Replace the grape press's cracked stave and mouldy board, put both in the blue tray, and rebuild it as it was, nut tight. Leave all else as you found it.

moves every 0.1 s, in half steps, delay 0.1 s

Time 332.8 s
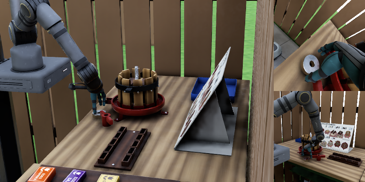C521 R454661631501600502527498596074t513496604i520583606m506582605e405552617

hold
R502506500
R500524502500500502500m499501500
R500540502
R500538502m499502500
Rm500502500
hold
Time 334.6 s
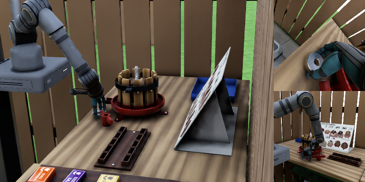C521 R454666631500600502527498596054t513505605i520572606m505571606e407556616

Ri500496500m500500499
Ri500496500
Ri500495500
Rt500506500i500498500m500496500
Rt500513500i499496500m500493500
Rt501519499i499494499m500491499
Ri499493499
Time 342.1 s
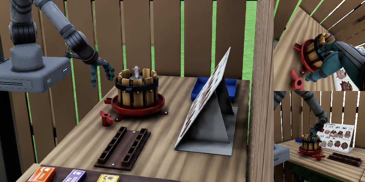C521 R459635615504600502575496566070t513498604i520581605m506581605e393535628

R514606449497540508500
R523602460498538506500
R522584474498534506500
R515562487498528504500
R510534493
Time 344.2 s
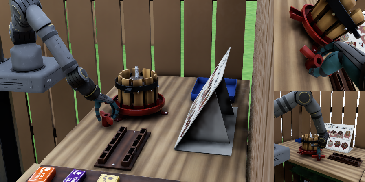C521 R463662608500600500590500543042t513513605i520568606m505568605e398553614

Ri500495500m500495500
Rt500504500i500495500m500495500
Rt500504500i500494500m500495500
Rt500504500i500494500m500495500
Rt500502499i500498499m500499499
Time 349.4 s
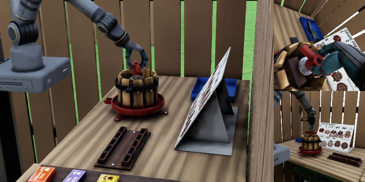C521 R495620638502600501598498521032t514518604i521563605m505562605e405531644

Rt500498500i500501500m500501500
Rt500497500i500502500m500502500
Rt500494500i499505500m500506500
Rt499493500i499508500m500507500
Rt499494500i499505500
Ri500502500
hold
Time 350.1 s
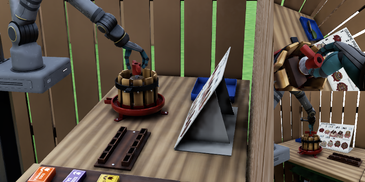C521 R494620638502600501598498521047t513510604i520570605m506570605e405531644

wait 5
R500498500
R502478500
R502456500500502500500
R502440500500512500500
R502436500500524502500
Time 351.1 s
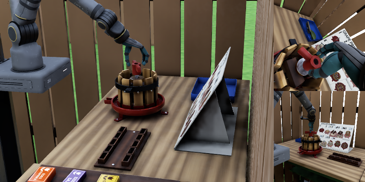C521 R495612638502600501598498518048t513509604i520570605m506570605e403529647

R502452500498534504500
R502472500498540504500
R502492500500544504500
R500500498500544504500
R500504498500544504500
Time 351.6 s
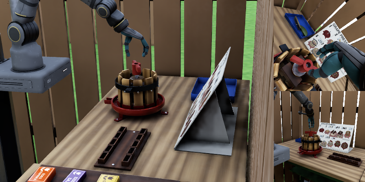C521 R495607638499600500599501490048t513509604i520570605m506570605e401526656

R498506500500544502500
R498506500500544500500
R496508500500544500500
R494506500500546500500
R492506503500546500500
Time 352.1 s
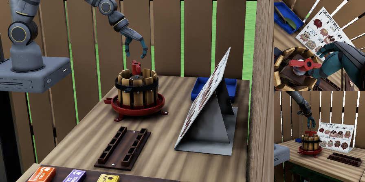C521 R494608638498600501591502458048t513509604i520570605m506570605e402525664

R490504505500546498500
R488504507498544496500
R485504511498544496500
R481504513496544494500
R477504518494544494500
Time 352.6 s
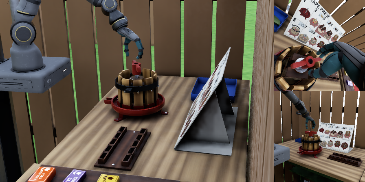C521 R491608640500600500571500430048t513509604i520570605m506570605e402526671

R474506524491542493500
R472508528489540493500
R474510528490534495500
R483508517494522496500
R493506509
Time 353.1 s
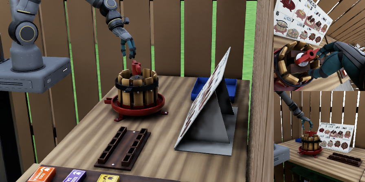C521 R486609645504600493550491414048t513509604i520570605m506570605e401526677

hold
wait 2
Rt504502501i500503500
Rt524513499i501516498m500509501
Rt542534489i502533490m500529499
Rt541551474i502538483m499545490
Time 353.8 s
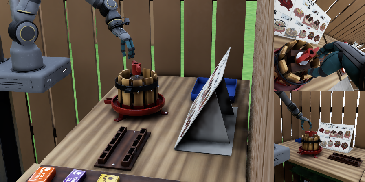C521 R486610645504600492549491413049t527516605i521580605m506575606e401526677

Rt518560463i501533480m498541485
Rt493550466i500519485m498531481
Rt486528481i500509491m499515488
Rt490509495i499500500m500505495
Rt496495505i495482515m499483512
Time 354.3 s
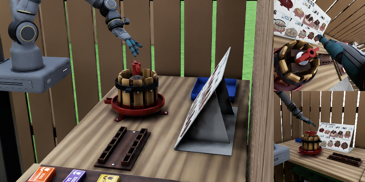C521 R486610645504600492549491413026t552584564i522619583m504627588e401526677

Rt494483510i491454525m499443516
Rt486471510i494432519m501417490
Rt475464501i498441507m502432465
Rt476469495i500466499m503467463
hold
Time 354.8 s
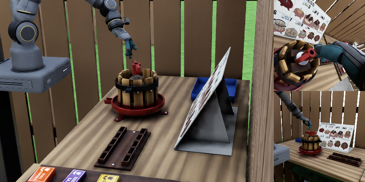C521 R486610645504600492549491413000t531553573i514550607m505540577e401526677

Ri500497499m500498494
Ri500496499m500499495
R500512498t499499499
R498530498t499499499
R498544498t499499499
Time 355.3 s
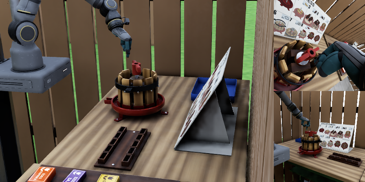C521 R486610645504600492549491413000t519538569i514541605m505536563e402526677

R500548498i500499500
R504538504t499500499
R511522511t499500499
R521510519
R529504520
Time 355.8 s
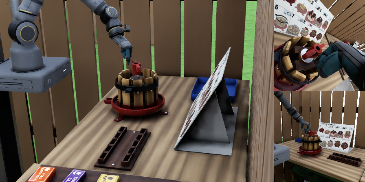C521 R486618646504600492549491413000t518537568i515540604m505536562e406529680

R541502517
R551502510
R562502498
R567504479
R561504458
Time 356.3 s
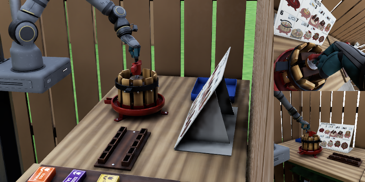C521 R497618648504600492549491413000t518537568i515539604m505536562e414534682

R548504438i500502501
R525504426
R500502420
R473502426
R449502437i499502501
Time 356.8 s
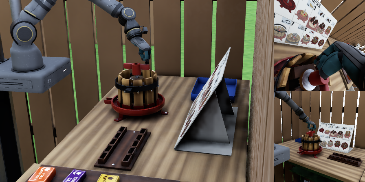C521 R504618634504600493549492413000t518537567i515540604m505536562e419537676

R433504461
R423504485
R423504514
R430504537
R448504558
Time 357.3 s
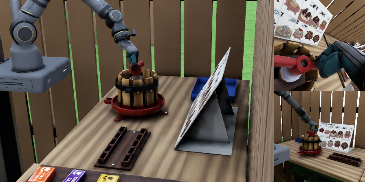C521 R489619630505600492549491413000t518537567i514541605m505536562e409530676

R471504572
R500504578
R525504574
R548504561
R567504541
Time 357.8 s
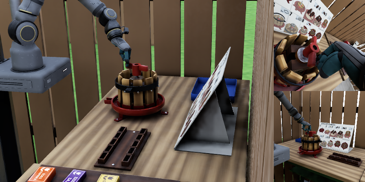C521 R486619645504600492549491413000t518537567i514541605m505536562e407530681

R575504517
R577504488
R570502463
R554502440
R531502428
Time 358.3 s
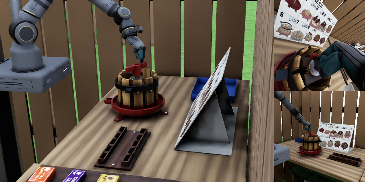C521 R502619645504600492549492413000t518537567i515540604m505536562e418537681

R504504419
R477504425
R451504435
R435502457
R422502479
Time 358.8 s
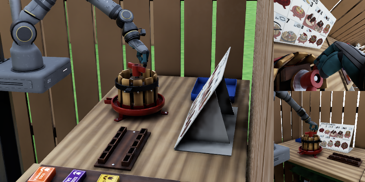C521 R499620629504600493549491413000t518537567i515539604m505536562e417535676

R422504508i499502501
R428504533
R446504554
R467504571
R484504563i500500499
